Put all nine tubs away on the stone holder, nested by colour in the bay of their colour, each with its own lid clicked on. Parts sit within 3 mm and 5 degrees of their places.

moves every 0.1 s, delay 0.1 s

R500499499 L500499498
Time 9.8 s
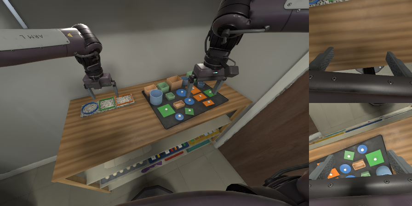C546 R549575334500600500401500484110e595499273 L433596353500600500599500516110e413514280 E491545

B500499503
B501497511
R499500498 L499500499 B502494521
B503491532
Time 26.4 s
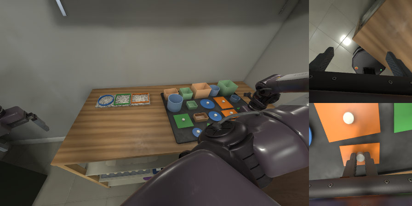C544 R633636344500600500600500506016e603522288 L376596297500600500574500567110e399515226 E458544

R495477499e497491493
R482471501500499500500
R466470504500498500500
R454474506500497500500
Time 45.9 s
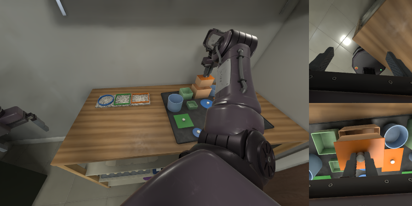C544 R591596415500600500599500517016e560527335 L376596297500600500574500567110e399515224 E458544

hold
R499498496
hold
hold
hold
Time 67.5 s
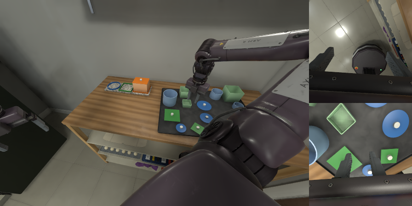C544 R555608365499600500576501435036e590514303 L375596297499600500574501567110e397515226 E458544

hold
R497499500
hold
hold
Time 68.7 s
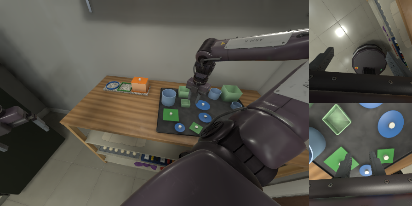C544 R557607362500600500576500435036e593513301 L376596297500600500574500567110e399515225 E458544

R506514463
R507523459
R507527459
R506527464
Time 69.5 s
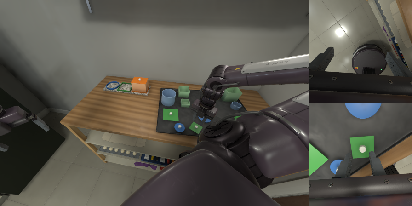C544 R561625336500600500576500435036e599514286 L376596297500600500574500567110e399515226 E458544

hold
hold
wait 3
R501500500
hold
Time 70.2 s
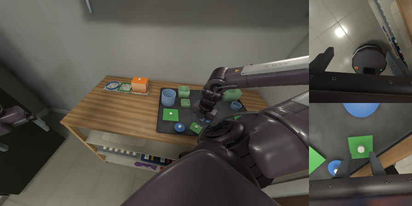C544 R561625336500600500576500435036e599514286 L376596297500600500574500567110e399515226 E458544

hold
hold
R500505498
R501512498
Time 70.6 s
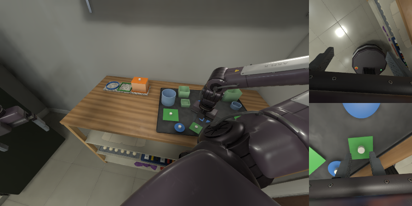C544 R561626336500600500576500435036e599514286 L376596297500600500574500567110e399515226 E458544

R501518498
R500520499
R500517499
R500510498
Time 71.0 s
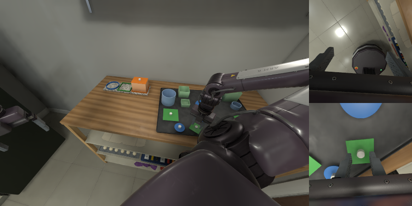C544 R561634336500600500576500435036e599517292 L376596297500600500574500567110e399515226 E458544

R500503498
R500500498
hold
R500499499500500500464
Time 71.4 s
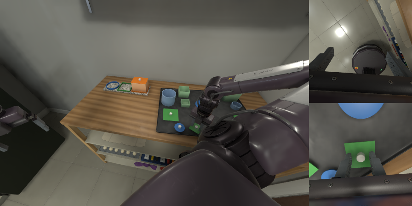C544 R562636335500600500576500435036e599518292 L376596297500600500574500567110e399515226 E458544

R500500499
R500500499
hold
hold
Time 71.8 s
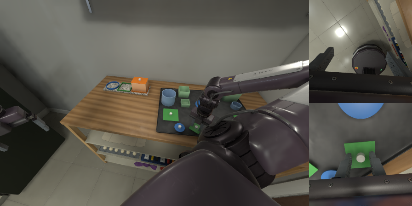C544 R561636335500600500576500435029e599518292 L376596297500600500574500567110e399515226 E458544

hold
hold
hold
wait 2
R500487500
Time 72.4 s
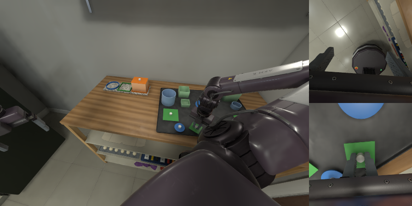C544 R561636335500600500576500435016e599518292 L376596297500600500574500567110e399515226 E458544

R500475503501498500500
R498469519501493500500
R496469536500487500500
R494474550499483500500
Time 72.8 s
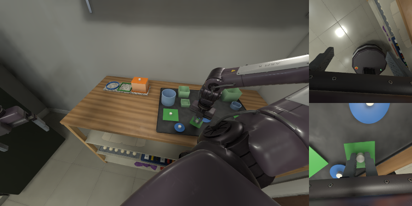C544 R561625342500600501580501441016e599515290 L376596297500600500574500567110e399515226 E458544

R493479558500481500500
R493483560500479500500
R494486559501479500500
R495491553501481500500
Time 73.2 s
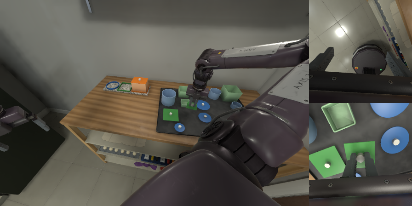C544 R558617367500600499594500467016e594518304 L376596297500600500574500567110e399515225 E458544

R495495546501484500500
R496501533501489500500
R498504520501493500500
R499502508501496500500
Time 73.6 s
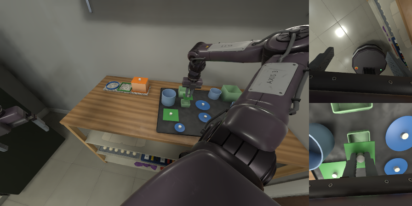C544 R556617386500600499599500488016e584524320 L376596297500600500574500567110e399515225 E458544

R500499501
hold
hold
R500506498
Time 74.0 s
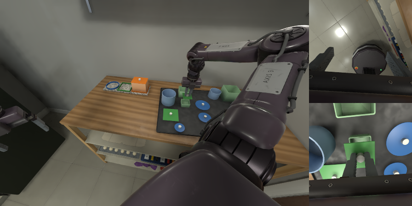C544 R556617387500600500599500490016e584524320 L376596297500600500574500567110e399515225 E458544

R500513498
R501519497
R501521497
R501516498
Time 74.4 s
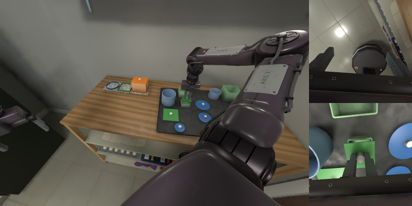C544 R556625387500600500599500490016e584528322 L376596297500600500574500567110e399515225 E458544

R501510498501500499500
R500506498
R500506498
R500506498
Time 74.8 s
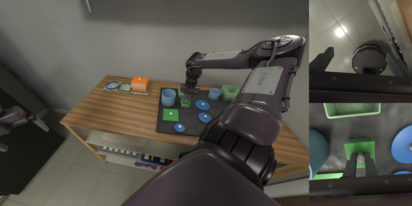C544 R556629387501600500599499490016e584529323 L376596297500600500574500567110e399515225 E458544

R500507498
R500508498
R501510498
R501510498
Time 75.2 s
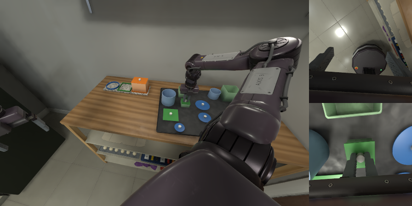C544 R556630388501600501599500490016e584531325 L376596297500600500574500567110e399515226 E458544

hold
hold
hold
R501501498
R501490498
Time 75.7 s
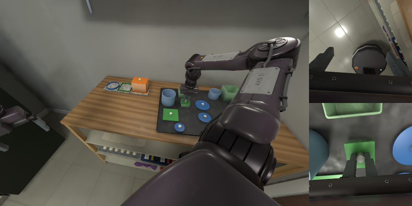C544 R556630388501600501599499490016e584530324 L376597298500600500574500567110e399515226 E458544

R501473502
R501458506
R501453513
R502457522
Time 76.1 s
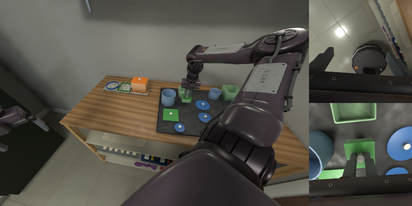C544 R556618389500600501599500490016e583525322 L376596297500600500574500567110e399515225 E458544

R503471534
R503486542
R503497542500500500500
R503503536
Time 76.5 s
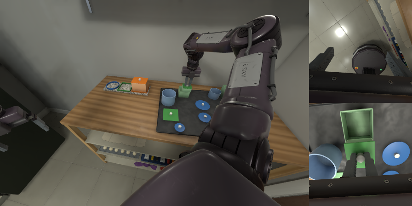C544 R557608406500600500599500490016e568520329 L376596297500600500574500567110e399515225 E458544

R503505524
R502505513
R501502504
R501500499
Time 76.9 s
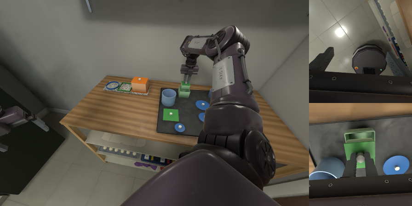C544 R558610416500600500599500490016e555527337 L376596297500600500574500567110e399514224 E458544

hold
hold
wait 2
R501499497
hold
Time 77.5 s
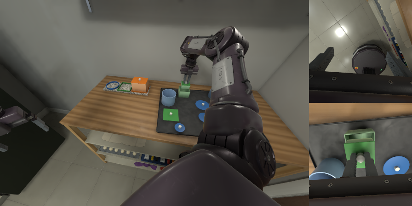C544 R558610416500600500599500490016e555527337 L376596297500600500574500567110e399514224 E458544

hold
hold
R500505498
R500513498
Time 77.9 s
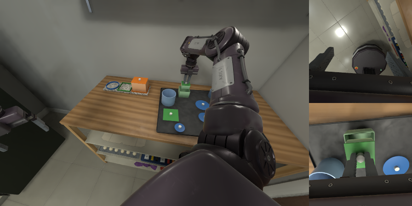C544 R558611416500600500599500490016e556527337 L376596297500600500574500567110e399514225 E458544

R500522498
R500527498
R500527498
R500523498
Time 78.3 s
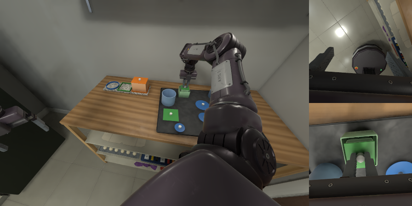C544 R558623416500600500599500490016e557532338 L376596297500600500574500567110e399514224 E458544

R500515498
R500507498
R500502497
hold
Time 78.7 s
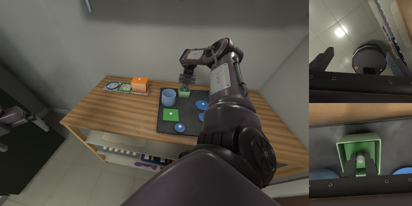C544 R558628416500600500599500490016e557534339 L376596297500600500574500567110e399514224 E458544

R500498498
hold
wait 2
R500499498
hold
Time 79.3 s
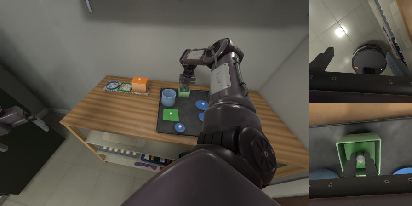C544 R558628416500600500599500490016e557534339 L376596297500600500574500567110e399514224 E458544

R499500499
R499500499
R500500498
R501500497500500500510
